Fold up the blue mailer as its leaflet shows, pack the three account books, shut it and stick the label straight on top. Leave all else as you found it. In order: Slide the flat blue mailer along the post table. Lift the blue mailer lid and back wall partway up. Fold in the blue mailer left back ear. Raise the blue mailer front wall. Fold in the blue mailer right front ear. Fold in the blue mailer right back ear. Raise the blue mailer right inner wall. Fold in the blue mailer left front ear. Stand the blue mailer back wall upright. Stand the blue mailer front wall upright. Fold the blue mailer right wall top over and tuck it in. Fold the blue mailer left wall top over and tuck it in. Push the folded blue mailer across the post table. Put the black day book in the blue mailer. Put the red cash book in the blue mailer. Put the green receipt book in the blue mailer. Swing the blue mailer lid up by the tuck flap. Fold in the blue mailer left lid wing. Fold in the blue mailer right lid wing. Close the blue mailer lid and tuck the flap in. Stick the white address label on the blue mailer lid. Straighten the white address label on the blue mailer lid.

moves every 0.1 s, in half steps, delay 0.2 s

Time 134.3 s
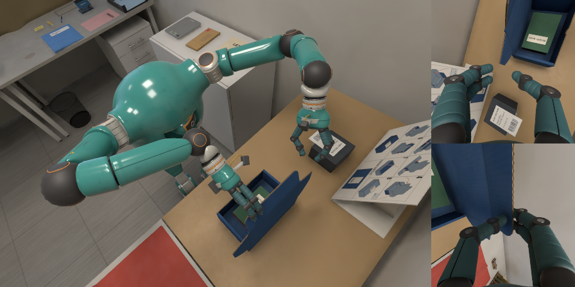C556 R504653295557552437535415461000t500500641i512513648m488513648e405604298 L552660338499585447421532552033t500524645i512475646m488474646e552635440

R520572476486502490500
R523558471491500496500 L500500498
R523550473t500515491i500478490
R514534483
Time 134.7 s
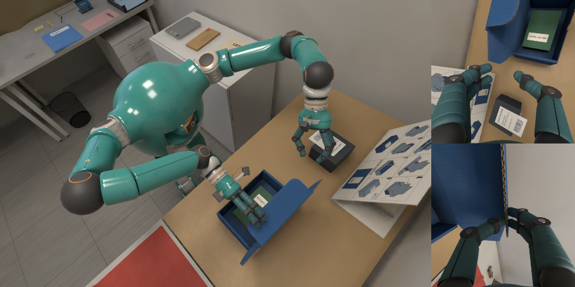C556 R507664291564534431522406475000t500498642i512513648m488514648e412611296 L552660337499585447422532554037t500527646i512473647m488473647e552635439

R504518493503502505500t500513492i500484493m500483493
R495496503510502511500t500505497i500494498m500494498
R489480510517500516500t500500499i500501500m500501500
R487470513520500519500t500499499i500502500m500502500
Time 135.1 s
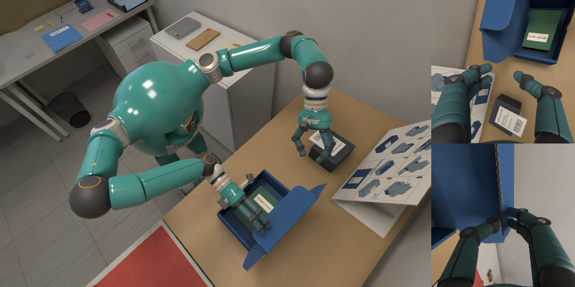C556 R510667289564534431522406475000t500496643i512513648m488514648e414615294 L552660337499585447422532554037t500527646i512473647m488473647e552635439

R489466514520500519500t500498500i500503500m500503500
R489462514520500519500t500496500i500504500m500504500
R487460513519500517500t500493501i500503499m500503499e480466516
R486464517515500514500t500485502i500508499m500507499
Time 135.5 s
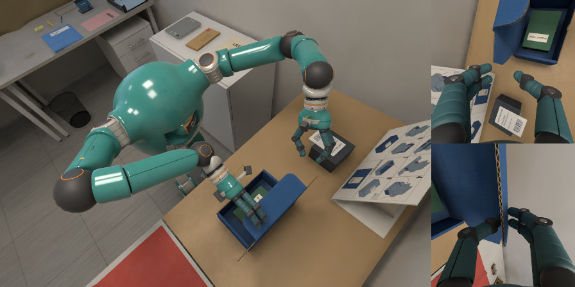C556 R507661292558551437534414462005t500494643i512516648m488516648e409609296 L552660337499585447422532554037t500527646i512473647m488473647e552635439

R484466517514500511500t500492502i500500499m500500499
R477458519515500514500t500487501i500507499m500507499e480494499
R465454516520500513500t500490501e469500493 Le499494504
R453480481531498507500i500506500
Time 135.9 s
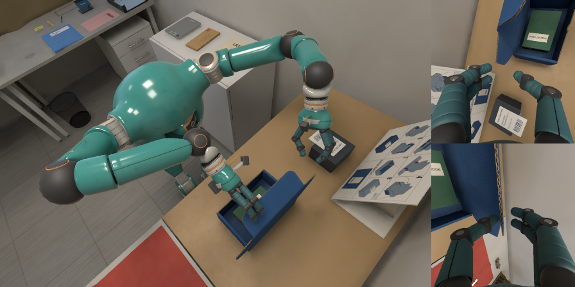C556 R503653296552564443543423453021t500482645i512521647m488521647e405603299 L552660337499585447422532554037t500527646i512473647m488473647e552635439

R446508440543494500500
R444530417552494496500t500498500
R446536409553494494500
R447536411550494496500
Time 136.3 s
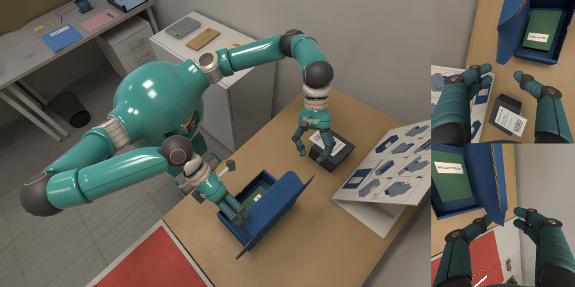C556 R493651290550579464547440435036t500473646i512526647m488526647e392607294 L552660337499585447422532554037t500527646i512473647m488473647e552634440

R450532418546494497500
R469520449530496497500
Re492504500
R500500502
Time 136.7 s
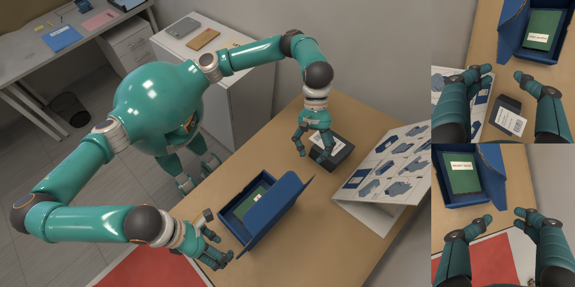C556 R482659272554584496548465420037t500473645i512527647m488526647e377620288 L552660337499585447422532554037t500527646i512473647m488473647e552634440

hold
R502506499t500501500i500499500 L501504496t500499500i500502500m500501500
R518534500500498500500t500504499i500497499m500497499 L501532478498504500500
R534564502500496500500t500502500i500497500m500498500 L501562461498508500500
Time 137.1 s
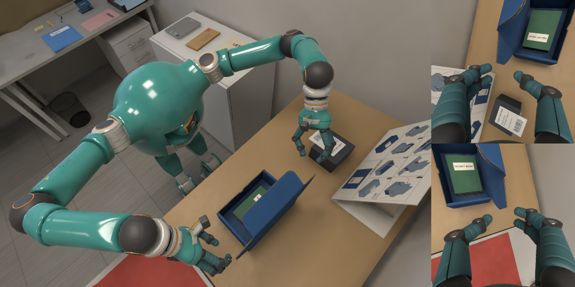C556 R481659272554584498549466419037t500473645i512527647m488526647e376620288 L552660337499585447422532554037t500527646i512473647m488473647e552634440

R541568502t500504499i500497499m500496499 L502568459498508500500t500496499i500503499m500503499
R535556500t500501500i500498500m500498500 L500556465t500497500i500503500m500503500
R529546501t500504499i500497499m500497499 L499546471t500496499i500504499m500504499
R526542502t500500501i500499501m500499501 L498542473t500500501i500501500m500502500
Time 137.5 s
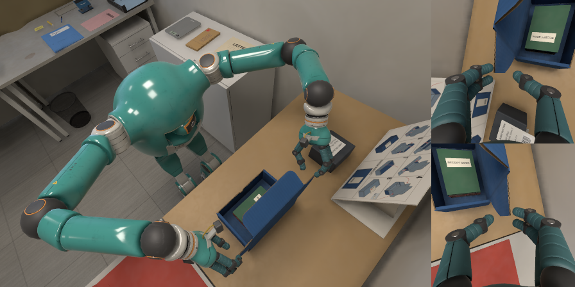C556 R488671272554584499550467420031t500476645i512524646m488523646e381623286 L552672330497584446425533557032t500525645i512476647m488475646e552639435

R516524500t500504499i500498500m500498500 L500526484
R506508499t500499501i500501501m500501501 L499510494
hold
Rt500502500i500496500m500497500 Lt500495499i500504500m500503500
